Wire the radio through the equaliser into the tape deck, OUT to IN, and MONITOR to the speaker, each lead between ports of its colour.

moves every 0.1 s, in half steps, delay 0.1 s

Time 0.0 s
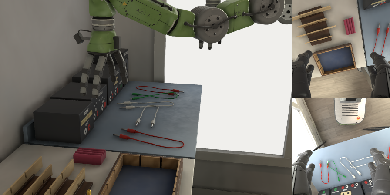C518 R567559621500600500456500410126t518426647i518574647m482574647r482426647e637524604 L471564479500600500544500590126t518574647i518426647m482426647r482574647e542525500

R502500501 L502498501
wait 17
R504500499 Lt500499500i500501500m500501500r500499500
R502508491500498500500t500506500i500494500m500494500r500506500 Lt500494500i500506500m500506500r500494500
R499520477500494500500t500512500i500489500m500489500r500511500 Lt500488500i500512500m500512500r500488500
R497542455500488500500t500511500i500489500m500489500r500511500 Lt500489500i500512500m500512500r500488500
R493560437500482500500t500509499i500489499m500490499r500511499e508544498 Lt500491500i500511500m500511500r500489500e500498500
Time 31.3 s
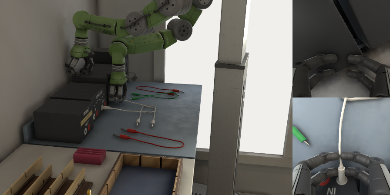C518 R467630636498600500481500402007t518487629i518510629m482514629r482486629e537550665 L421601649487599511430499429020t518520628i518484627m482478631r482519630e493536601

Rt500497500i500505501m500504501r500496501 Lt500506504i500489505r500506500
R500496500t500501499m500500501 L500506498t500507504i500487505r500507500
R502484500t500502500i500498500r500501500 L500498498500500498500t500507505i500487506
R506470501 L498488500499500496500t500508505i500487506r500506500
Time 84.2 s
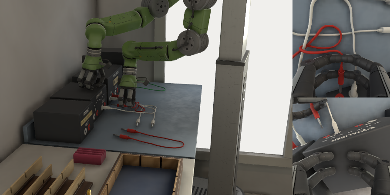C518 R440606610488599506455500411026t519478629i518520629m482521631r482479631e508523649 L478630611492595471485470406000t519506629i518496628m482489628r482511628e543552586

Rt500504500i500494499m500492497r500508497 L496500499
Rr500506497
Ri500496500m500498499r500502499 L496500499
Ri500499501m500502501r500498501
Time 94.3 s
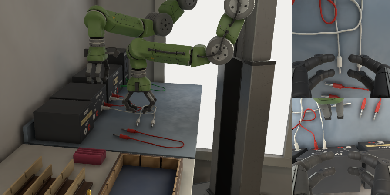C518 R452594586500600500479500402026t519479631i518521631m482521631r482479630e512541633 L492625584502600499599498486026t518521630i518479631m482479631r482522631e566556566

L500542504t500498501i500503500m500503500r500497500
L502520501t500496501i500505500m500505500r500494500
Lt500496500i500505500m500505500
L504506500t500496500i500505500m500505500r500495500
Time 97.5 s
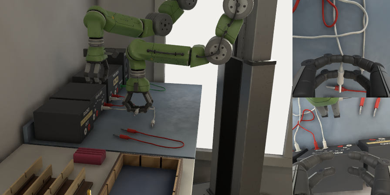C518 R450594587499600501472500404026t519479631i518521631m482521631r482479630e511541633 L491623585502600499598498481000t518507629i518496629m482488628r482511628e565555567

R425518529508574511500 L467498481492576485500
R419520531509580513500 L465500480489582486500t499482486
R426522527508574511500 L467504481486584488500
R442526522507560508500 L469508482483586489500
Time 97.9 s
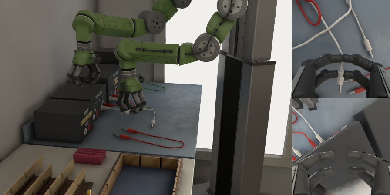C518 R434598593494600508429501430026t519479631i518521631m482521631r482479630e503538631 L484623580510599490575486435000t519506629i518496629m482488628r482511628e554553569

R466530514504536506500 L472512481479586492500
R490534506 L472514481480584494500
R504534502 L473516482481578497500
R504528500 L471516485484572501500
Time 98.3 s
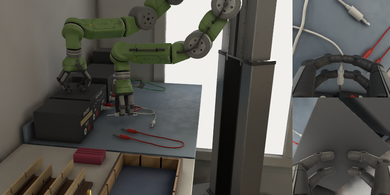C518 R426605596493599513412500453026t519479631i518521631m482521631r482479630e496534628 L477626576505596472523472407000t518506629i518496629m482488628r482511628e548551572

R506522501 L474518489487552503500
R506520501503500499500 L476520494494530504500
Ri500501502 L481512497
Rt500500503i500501503 L492504498500502500500
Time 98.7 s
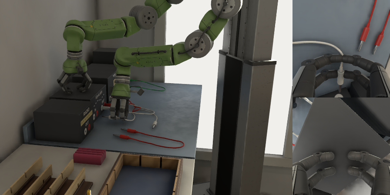C518 R426606596493599512412499453026t518479629i518521629m482521631r482479630e495533628 L472629574492593464486463408000t518506629i518496629m482488628r482511628e547551573

L498500499500500500500
Rt500501502i500500501m500497499r500502499
Rt500503501i500497500m500494498r500506498 L498500499
Rt500505499i500494498m500491496r500508496 L488500501
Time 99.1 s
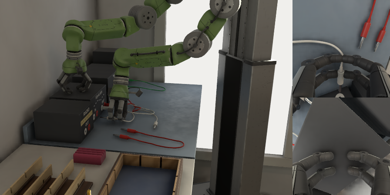C518 R425606596493599512412499453026t518478629i518520629m482521631r482479630e495533628 L470630574491593464485463408000t518506629i518496629m482488628r482511628e547551573

Rt500505500i500494499m500494497r500506497 L476500503502498501500
Rm500498499r500502499 L470500505
Rt500503502i500499501m500502501r500498501 L473500504
Ri500501502m500504502r500497502 L477500502
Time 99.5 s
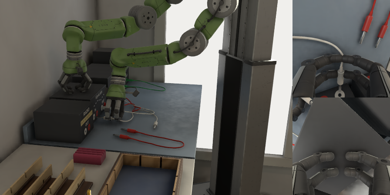C518 R426607596493599512412500453021t518479627i518516627m482513627r482486627e495533628 L466630574491593464486463408000t518506629i518496629m482488628r482511628e542549574

Rt500501503i500502502m500504502r500496502 L477500502499500502500
R504516500m500504502 L471500503
Ri500503503r500497501 L466500505
Rt500500503 L462496505
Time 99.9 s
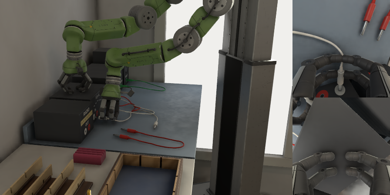C518 R426607596493599512412500453020t518480627i518516627m482517629r482483629e495533628 L461630575490593464486463408000t518506629i518496629m482488628r482511628e537547576

Rm500501500r500498501 L452492507
Ri500503502m500501500 L442490508r500474483
L437488508m500527482
Rm500501500 L442488508
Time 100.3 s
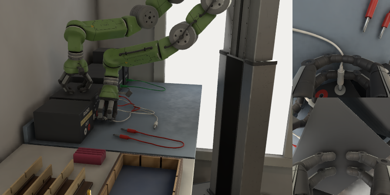C518 R427606596492599512412499453019t518482628i518517628m482519630r482481630e495533628 L460631575492593464487463408000t518506629i518497629m482488627r482511626e532544577

L470494502m500528480
L479494501r500475485
L489494499
L497496496
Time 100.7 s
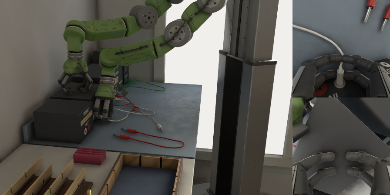C518 R426607596493599512412500453020t518480628i518517628m482520630r482481630e495533628 L456631576490593464486463408000t518506629i518497629m482488628r482510625e529543578

L505498496
Rt500500503i500504503 L506498496
Lm500529478
hold
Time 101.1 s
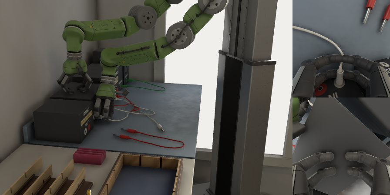C518 R426607596494599512412500453021t518478627i518516627m482520630r482481630e495533628 L456630576490593464486463408000t518506629i518496629m482487630r482509626e531544578

Lr500475483
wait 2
L504502497
L502502496t501487490i500521483m500524483r500481488
Lt500500498i500503495m500509494r500495498
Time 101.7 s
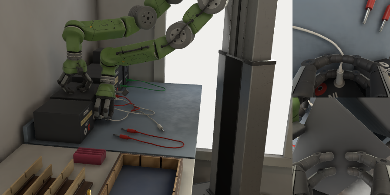C518 R426607596494599512412500453021t518478627i518516627m482520630r482481630e495533628 L456630576490593464486463408000t518506629i518497629m482487630r482509627e531544578

L500502496t500512502i500486501m500495500r500509503
Lt500515503i500482502m500492501r500512504
L499502497t500515503i500480503m500492501r500513504
Lt500506500i500489501r500508502
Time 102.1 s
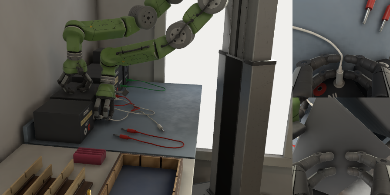C518 R426607596494599512412500453021t518479628i518516628m482520630r482481630e495533628 L456630576490593464486463408012t518516630i518487629m482483630r482515629e531544578

L500498500t500501499i500497500m500498500r500502500
L504488505t500498499
L510476507i500502500m500501500r500499500
L520468501504506500500
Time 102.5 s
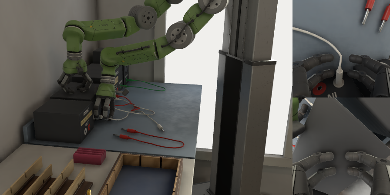C518 R426607596494599512412500453021t518478628i518516627m482520630r482481630e495533628 L457629576490593464486463408028t518522630i518478630m482478631r482522630e532544578

L533464488509514500500
L558468462517522497500
L578472439524528497500
L591474427528526489500
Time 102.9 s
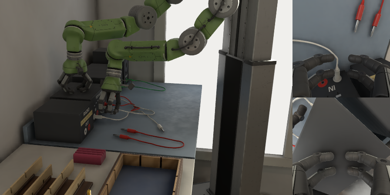C518 R426607596494599512412500453021t518478628i518516627m482520630r482481630e495533628 L464622574487595471478469407026t518521630i518479630m482479631r482521631e545550572

L592472426526520484500
L585474431522516482500
L576480438521512481500
L555488454516508486500
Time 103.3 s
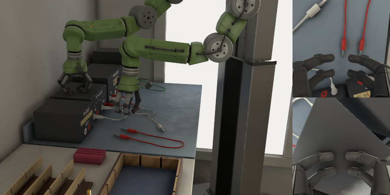C518 R426607596493599512412500453021t518479628i518516628m482520630r482481630e495533628 L483616560492599492461489408026t518521630i518479630m482479631r482521631e564553564

L533494470510504489500
L516498486
hold
hold
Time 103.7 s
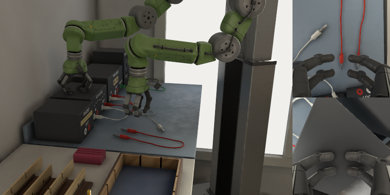C518 R426607596493599512412500453021t518479628i518516628m482520630r482481630e495533628 L492614553499600500457500410026t518521630i518479630m482479631r482521631e568553564

hold
hold
hold
L496502495
hold
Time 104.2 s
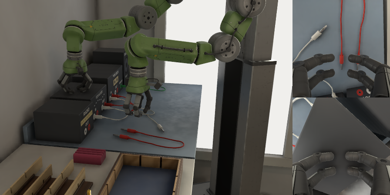C518 R426607596493599512412500453021t518479628i518516628m482520630r482481630e495533628 L492614553500600500458500409026t518521630i518479630m482479631r482521631e568553564

hold
hold
L497512501
L497528501
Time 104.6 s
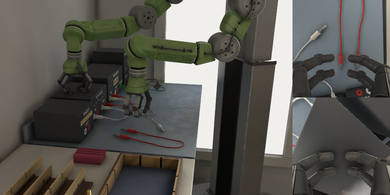C518 R426607596493599512412500453021t518479628i518516628m482520630r482481630e495533628 L492614552500600500458500409026t518521630i518479630m482479631r482521631e568553563

L499552502500496500500
L502570501
L500570500500496500500
L498560499
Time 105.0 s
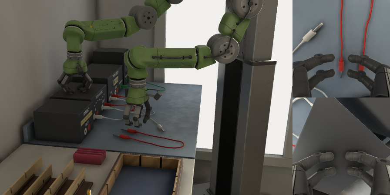C518 R426607596493599512412500453021t518479628i518516628m482520630r482481630e495533628 L492626553500600500459500409026t518521630i518479630m482479631r482521631e567554563

L498544499
L500532500
L500516500
L500506500
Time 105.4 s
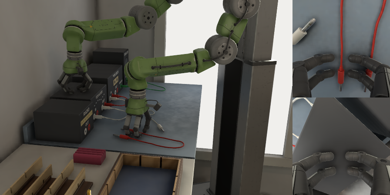C518 R426607596493599512412500453021t518479628i518516628m482520630r482481630e495533628 L491634553500600500460500408026t518521630i518479630m482479630r482521630e566555563

Lt500496500i500504500m500504500r500496500
hold
Li500504501m500504501r500496501
Lt500497501i500504501m500504501r500496501
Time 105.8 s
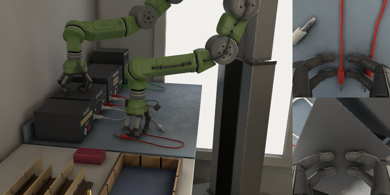C518 R426607596493599512412500453021t518479628i518516628m482520630r482481630e495533628 L491634553500600500460500408019t518517630i518482630m482482630r482518630e566555563

Li500504501m500504501r500496501
Lt500497500i500505500m500505500r500495500
Lt500497500i500505500m500505500r500495500
Lt500497500i500505500m500501500r500499500
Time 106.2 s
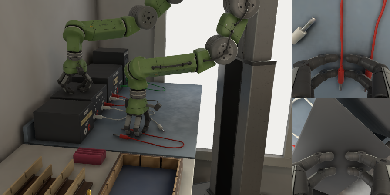C518 R426607596493599512412500453021t518479628i518516628m482520630r482481630e495533628 L491634553500600500460500408012t518514630i518487630m482486630r482514630e566555563

Lt500497500i500505500
Lt500497500i500505500m500499500r500501500
Lt500496500i500504500
Li500504500
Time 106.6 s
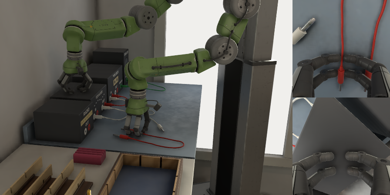C518 R426607596493599512412500453021t518479628i518516628m482520630r482481630e495533628 L491634553499600500460500408003t518511630i518492630m482486630r482514630e566555563

Lt500496500i500504500
Li500505500
Lt500496500
Lt500497498i500506497m500506498r500494498
Lt500489492i500517487m500518489r500482489
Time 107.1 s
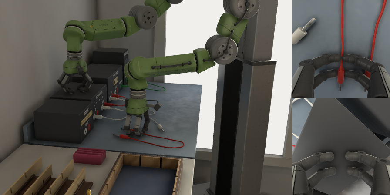C518 R426607596493599512412500453021t518479628i518516628m482520630r482481630e495533628 L491634553500600500460500408000t518509631i518493631m482486631r482514631e566555563

Lt500482486i500527477m500527480r500473480
L500494500t500481484i500529474m500529477r500472477
L498472499t500482486i500527477m500528479r500472479
L498452499r500473480
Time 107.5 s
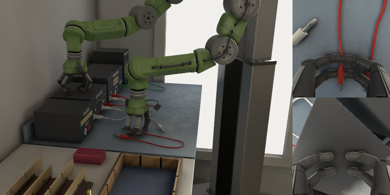C518 R426607596494599512412500453021t518479628i518516628m482520630r482481630e495533628 L492633553500600500460500408000t518506628i518497628m482488628r482511628e566555563

L498448499r500473481
L498460499t501483487i500526478
hold
hold
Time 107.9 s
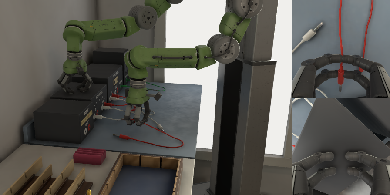C518 R426607596493599512412500453021t518479628i518516628m482520630r482481630e495533628 L492624553500600500460500408000t518506628i518497628m482488628r482511628e567554563

L497500501
hold
hold
L493500510497498501500
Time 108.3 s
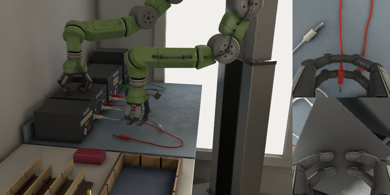C518 R426607596493599512412500453021t518479628i518516628m482520630r482481630e495533628 L492623553500600500460500408000t519506628i518496628m482488628r482511628e567554563

L485498526495494502500
L471494553488490505500
L458494573483486507500
L449502591478480509500
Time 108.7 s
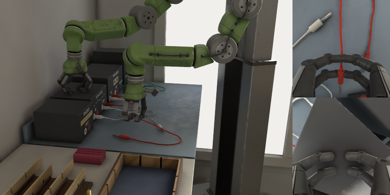C518 R426607596493599512412500453021t518479628i518516628m482520630r482481630e495533628 L487622561497600494465493407000t519506628i518496628m482488628r482511628e566554564

L446514598476478508500
L448526593478480509500
L452532577480482508500
L464530549487488504500
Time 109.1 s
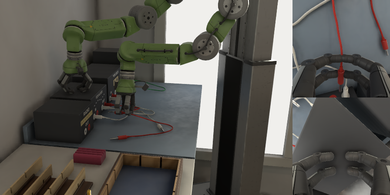C518 R426607596494599512412500453021t518479628i518516628m482520630r482481630e495533628 L477626580494597475480475405000t519506628i518496628m482488628r482511628e554553570

L472520524
L486512506500498500500
hold
L499502497502500501500
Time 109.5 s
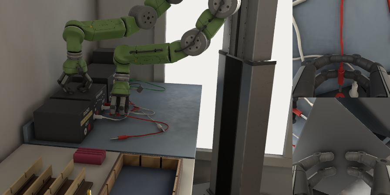C518 R426607596494599512412500453021t518479628i518516628m482520630r482481630e495533628 L472630585494595471484470406000t519506628i518496628m482488628r482511628e545550576

hold
hold
hold
L483500503
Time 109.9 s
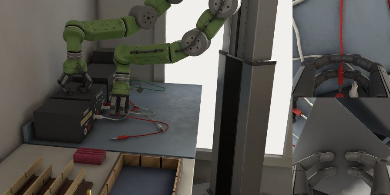C518 R426607596494599512412500453021t518479628i518516628m482520630r482481630e495533628 L472630584494596471484471406000t519506628i518496628m482488628r482511628e545550576

L470500507
L467500508
L473500504
L469500504
